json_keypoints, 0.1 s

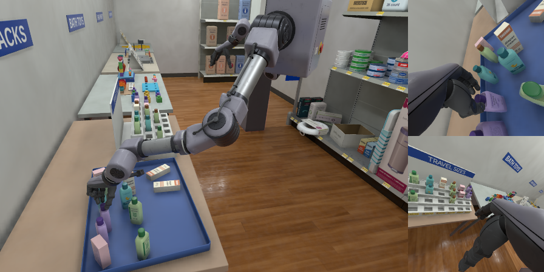R 433 -249 468, 0 0 -100, 100 0 0, 96, tips 15 -12 123, 26 105 124, 5 106 125, -16 106 122, -40 102 103. L 426 637 123, 6 24 -97, -97 24 0, 28, tips 15 -26 125, 22 -69 125, 5 -69 126, -11 -40 66, -27 -38 59. Base. Camera -216 1072 742, 44 -78 -44, -86 -50 3
{"right": {"points": [432.6, -248.5, 588.2, 374.6, -248.5, 468.2, 490.6, -248.5, 468.2], "thumb": [15.0, -12.0, 123.1], "index": [25.9, 105.4, 124.4], "middle": [5.0, 106.3, 125.3], "ring": [-16.1, 106.2, 121.7], "little": [-39.7, 102.0, 103.2]}, "left": {"points": [418.8, 608.7, 239.7, 402.9, 643.0, 123.2, 449.6, 631.5, 123.4], "thumb": [15.3, -26.0, 124.8], "index": [22.5, -69.4, 125.3], "middle": [5.0, -68.7, 125.7], "ring": [-11.3, -39.7, 65.6], "little": [-27.1, -37.9, 59.0]}, "base": [0.0, 0.0, 0.000]}

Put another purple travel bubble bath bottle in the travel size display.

{"right": {"points": [432.6, -248.2, 588.1, 374.6, -248.2, 468.1, 490.6, -248.2, 468.0]}, "left": {"points": [417.9, 609.0, 232.6, 406.5, 642.4, 116.3, 444.1, 633.1, 116.4], "thumb": [15.3, -31.0, 124.8], "index": [22.5, -64.4, 125.3], "middle": [5.0, -62.7, 125.7], "ring": [-11.4, -39.7, 65.2], "little": [-27.4, -37.9, 58.5]}, "base": [0.0, 0.1, 0.000]}
